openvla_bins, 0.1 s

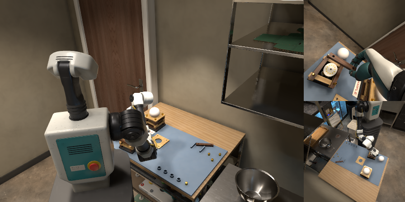R -124 132 1461, 2 88 48, -81 -27 52, 12, tips 15 32 124, 24 58 126, 7 58 126, -10 42 56, -22 42 51. Base. Camera 983, -5 -87 -48

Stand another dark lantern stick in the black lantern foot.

124 134 131 128 128 128 0 128 128 128 128 128 128 128 128 128 128 128 128 128 128 128 128 128 128
